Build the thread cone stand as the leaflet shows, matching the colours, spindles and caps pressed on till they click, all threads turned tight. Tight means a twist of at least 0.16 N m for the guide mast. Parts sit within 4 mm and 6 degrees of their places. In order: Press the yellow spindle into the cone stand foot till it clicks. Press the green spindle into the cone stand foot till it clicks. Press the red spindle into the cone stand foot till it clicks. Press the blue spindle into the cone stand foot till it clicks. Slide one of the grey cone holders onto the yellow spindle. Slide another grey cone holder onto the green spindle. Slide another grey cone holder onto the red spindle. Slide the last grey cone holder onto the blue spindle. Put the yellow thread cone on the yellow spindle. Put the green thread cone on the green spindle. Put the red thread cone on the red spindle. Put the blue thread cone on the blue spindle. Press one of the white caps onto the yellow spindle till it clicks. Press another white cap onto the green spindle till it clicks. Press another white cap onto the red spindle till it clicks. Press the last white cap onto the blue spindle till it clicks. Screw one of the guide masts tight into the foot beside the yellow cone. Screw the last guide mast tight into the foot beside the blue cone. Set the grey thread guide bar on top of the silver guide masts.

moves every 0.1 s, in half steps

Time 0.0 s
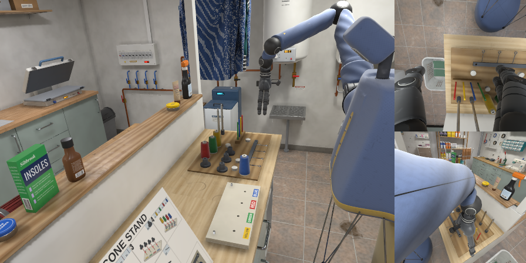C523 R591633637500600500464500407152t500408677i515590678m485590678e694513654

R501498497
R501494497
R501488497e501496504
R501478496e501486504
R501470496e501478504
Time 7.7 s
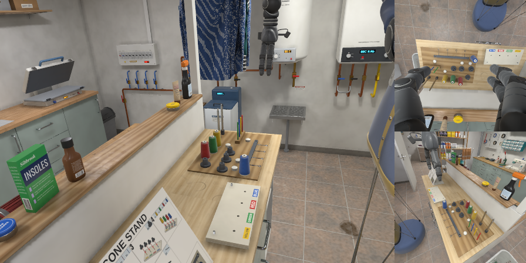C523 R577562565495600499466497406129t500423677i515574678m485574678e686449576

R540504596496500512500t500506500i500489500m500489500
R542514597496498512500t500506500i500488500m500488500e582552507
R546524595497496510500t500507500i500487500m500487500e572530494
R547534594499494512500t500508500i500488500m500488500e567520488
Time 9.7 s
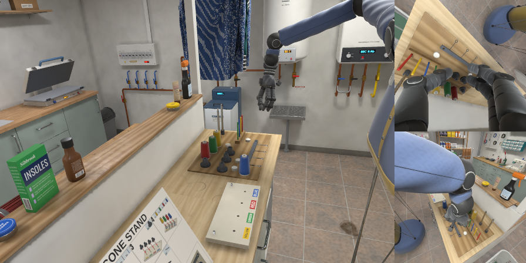C523 R583626614480594472531479407031t500471676i515525677m485525677e696502597

R483514499504486501500t500507498i500494499m500494499e456494509
R483512499504486501500t500501500i500500501m500500501e448472506
R481512498504486501500i500503501m500503501e442464504
R481514498504486501500i500504501m500504501e440466502
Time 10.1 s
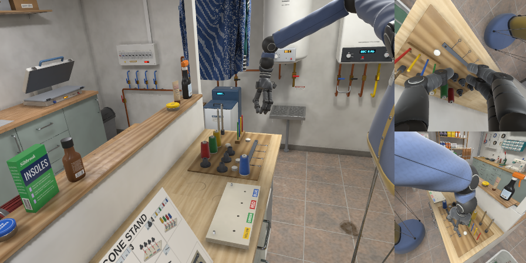C523 R579629614483594472540481410028t500474676i515524678m485524678e686497598

R482512501503486502500e439468501
R482514501503486502500e437468500
R483512499503484502500e437474500
R476510505507478500500e421472498
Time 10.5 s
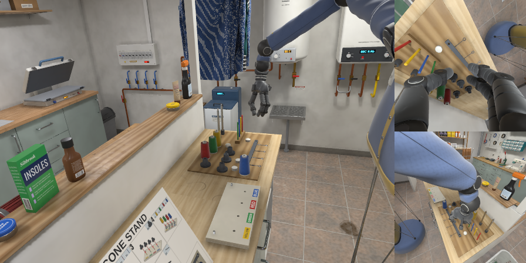C523 R574633615486595472552483416030t500473676i515526678m485526678e674489598

R465508513511470498500e398472495
R453508519512464497500
R447500530515456497500e383482489
R444482550522448494500e388488485
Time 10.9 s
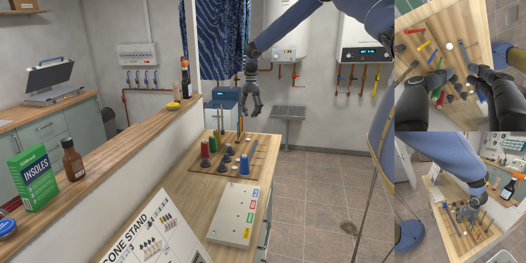C523 R564635621496598479574489433030t500473676i515526678m485526678e651483596

R450470572529444492500e380480476
R458472591531444489500
R473494588530454487500
R487530560522472491500
